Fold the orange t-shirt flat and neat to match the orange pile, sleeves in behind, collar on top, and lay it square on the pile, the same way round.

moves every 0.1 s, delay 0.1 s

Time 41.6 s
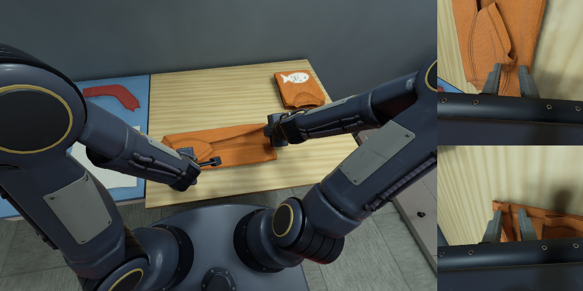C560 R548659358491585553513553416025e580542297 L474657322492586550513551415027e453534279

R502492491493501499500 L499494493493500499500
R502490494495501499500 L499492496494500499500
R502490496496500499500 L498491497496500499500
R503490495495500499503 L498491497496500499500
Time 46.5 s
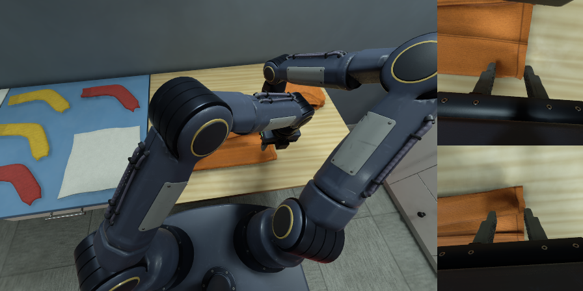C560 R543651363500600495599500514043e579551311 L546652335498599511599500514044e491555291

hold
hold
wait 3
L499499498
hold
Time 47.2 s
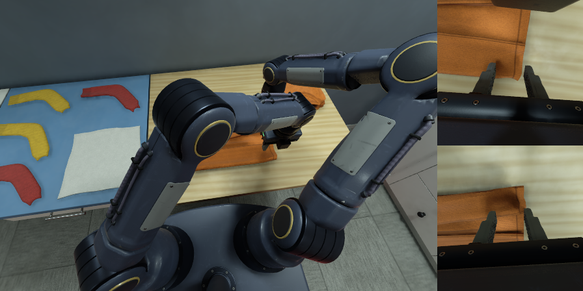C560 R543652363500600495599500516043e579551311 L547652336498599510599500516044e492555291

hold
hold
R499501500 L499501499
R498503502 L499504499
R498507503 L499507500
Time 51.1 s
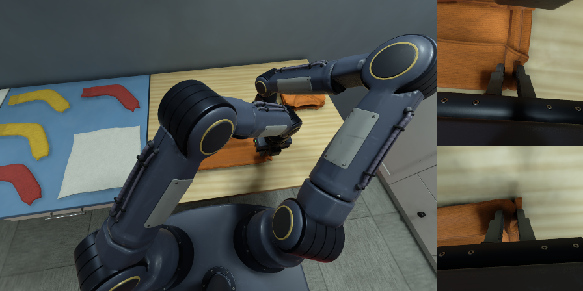C560 R539663363501600496599500516020e577556318 L543663335499599511599499516019e492558293

R496501499500500500497 L496501498500500501497
hold
R498501498500500500497 L498501499500500500497
hold
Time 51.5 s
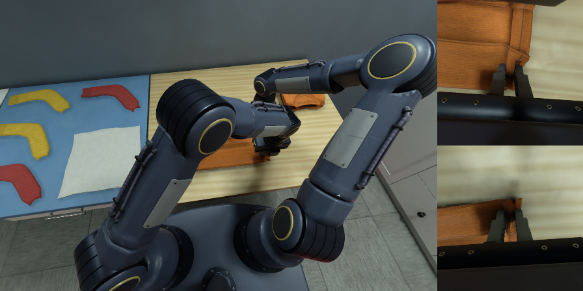C560 R538663363501600495599499516015e577556318 L543663335498599511599500516014e492557293

R498501499500500501497 L498501499500500500497
hold
R499501499500500500497 L498501499500500501497
hold
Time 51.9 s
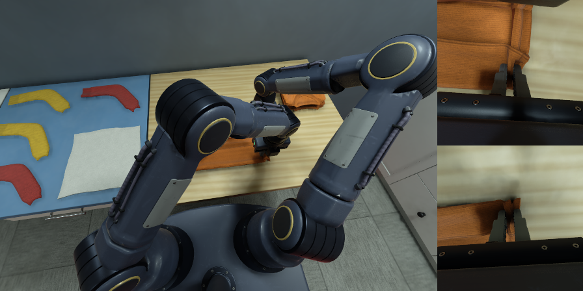C560 R538663363501600495599500516011e577556318 L542663335499599511599499516009e492557293

L499501499
hold
R498500498 L498500499
R497498498 L497498499500500499500
R495496498500500499500 L496496499
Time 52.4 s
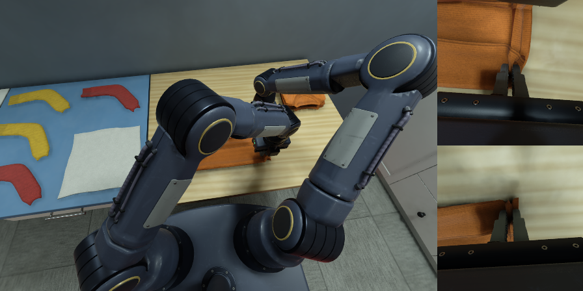C560 R538663363501600495599500516008e577556318 L542663335498599511599500516006e492557293

R493492498500500499497 L494492498500500498500
R492489498500500498500 L492489498
R491486498501500498500 L491486498500500498500
R488484498501500497500 L489485497500500497500
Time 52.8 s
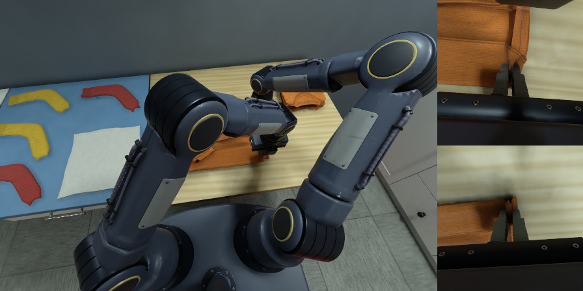C560 R536660362502600495599498515008e575555317 L540660335500599511599498516006e489554292

R487483497500500497500 L487483497501500497500
R485481496500500496500 L485481497501500496500
R484481496501500496500 L484480497501500496500
R482480497501500496500 L482480496500500496500
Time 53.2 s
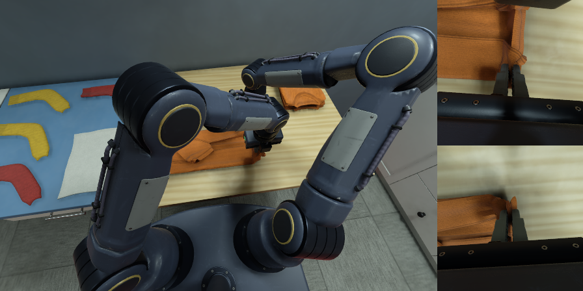C560 R530653361508600496599493516006e572552316 L535653334506599512599493515006e482548290

R481479497501500496500 L481479496500500496500
R480479496500500495500 L480479496500500496500
R478479496500500495500 L478479496501500496500
R477480496501500495500 L477481495501500496500
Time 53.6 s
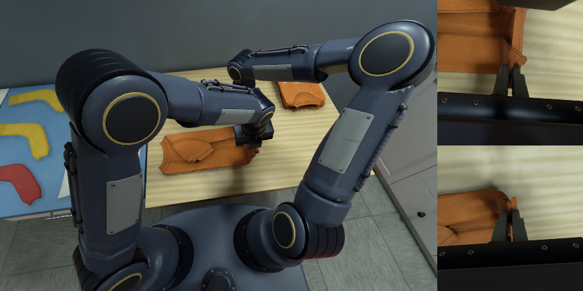C560 R523644360514599497598487516006e566549315 L527645333511599512598487515006e471542287

R477482496501500496500 L477483496501500496500
R476483495501500495500 L476483496501500495500
R475485495501500495500 L475484495500500495500
R473485495501500494500 L473485495500500494500
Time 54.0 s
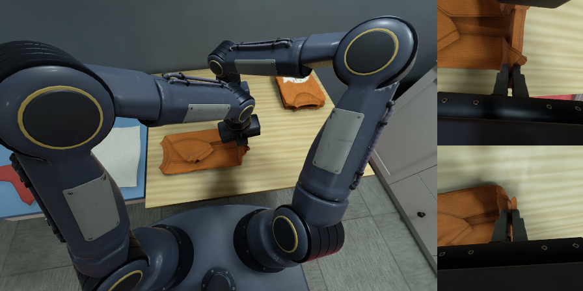C560 R513637359520598498597480515006e560548316 L518638331518597514597480515006e459536282

R473486496501500494500 L473486495501500494500
R472488495501500494500 L472489495501500495500
R473491495501500494500 L473491495501500495500
R472495495500500494500 L473495495500500495500
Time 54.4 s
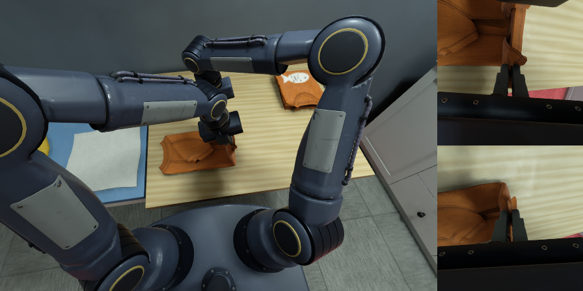C560 R502632357528596500595472515006e550549318 L507633329525596515595472515006e446533276

R472499495500500494500 L472498495501500494500
R473503495501500495500 L472503495501500494500
R473505495502500495500 L472505495501500495500
R472507495501500494500 L472508495500500495500
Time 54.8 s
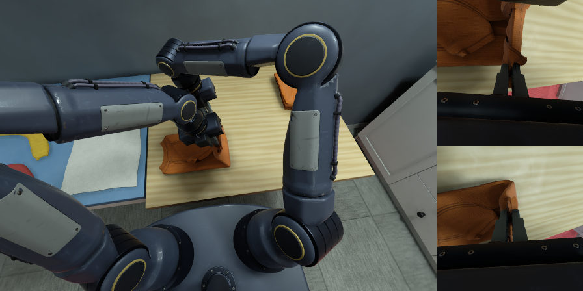C560 R491632355535594500593465515006e538552321 L495633327533593516592464514006e435532271

R473509495501500494500 L473509495500500495500
R474511495501500495500 L473510495501500494500
R474511495501500495500 L475510495501500495500
R475512496501500495500 L476512496501500495500
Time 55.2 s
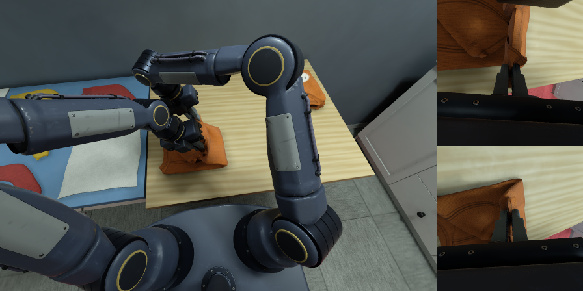C560 R480636353543590502589457514006e525557323 L484636326541590517589457514006e426533267

R477514496501500495500 L477514496501500495500
R478516496501500495500 L477516495501500495500
R478517496501500495500 L478517496501500496500
R481518497501500496500 L481518496501500496500
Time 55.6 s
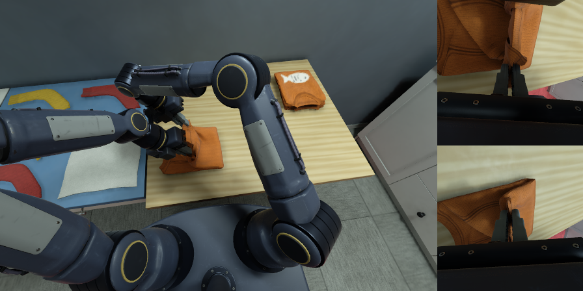C560 R470642352549587502586451513006e512565323 L474643324547586518586451513006e420535266

R483518497501500496500 L483517496500500496500
R484517496501499497500 L484517497500500496500
R486514497501499497500 L486515498501500497500
R489513498501500498500 L489514497501500498500
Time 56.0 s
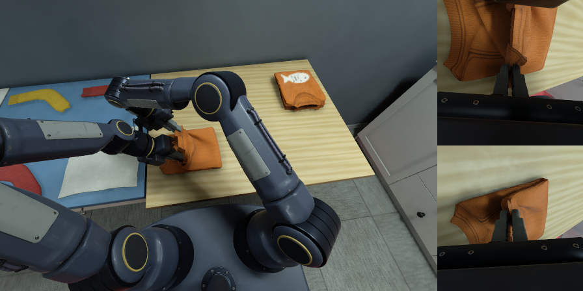C560 R463650351554584504583446513006e501574322 L467650323552583519583446513006e413539269

R490513498500500498500 L490512497500500498500
R492510498500500498500 L492510498500500498500
R494508498 L494508499
R497505498501500499500 L497506498
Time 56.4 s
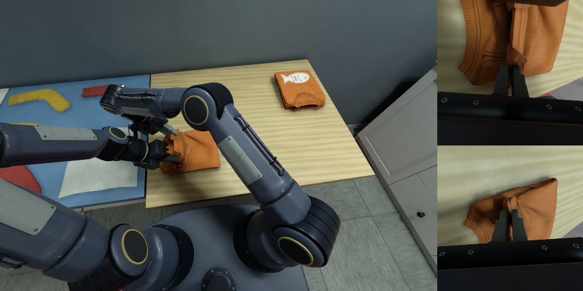C560 R458654350557582504581443513006e495581320 L463655322554582519581443513006e408543272

R499503499 L498503498
L500501499500500500500
R500500499
hold
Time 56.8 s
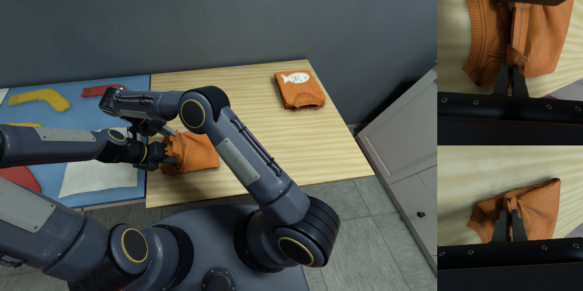C560 R457656350557582504581443513006e493583320 L462656322554582519581443513006e406544273

hold
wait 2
R502500500
R503500500 L502499499
hold
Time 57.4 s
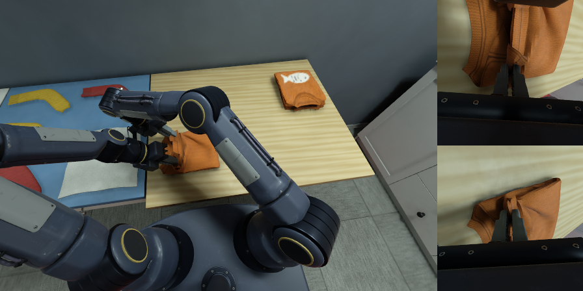C560 R457656350557582504581443513006e493583320 L462656322554582519581443513006e406544273

hold
hold
R500497499500500501505 L500498499500500501510
R499495499500500502534 L499496499500500502534
R498493499499500503500 L498493499500500503500
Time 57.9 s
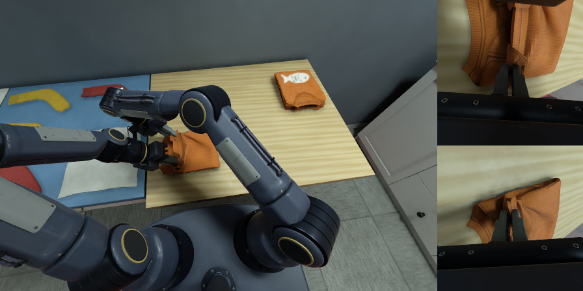C560 R457656350557582504581443513006e493583320 L462656322554582519582444513006e406544273

R497492499499500504540 L497492499499500504534
R496492498499500505535 L496493499499500505500
R496494498499500506527 L496494499499500506513
R496496498499500506500 L496495498499500506500
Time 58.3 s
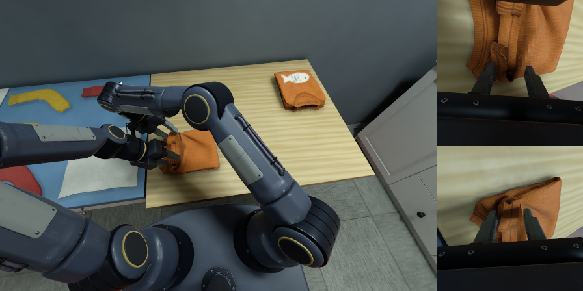C560 R456653349552586503585448514048e495580320 L460653322549585518585449514053e410540270

R496496499500500506507 L496496499500500506507
R496497498500500506500 L496497499500500506500
R496497498499500506507 L496498498499500506506
R497498499499500505500 L497498498499500505500
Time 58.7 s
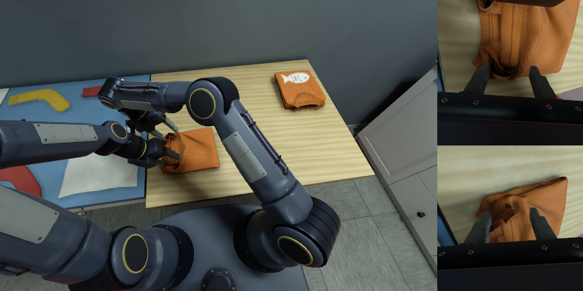C560 R454652349544590502589456514067e498577321 L458652322541589518589456514067e415538267

R497498499499500505500 L497498499499500505500
R498499499499500504500 L498498499500500504500
R499499499500500503500 L499499499500500503500
hold
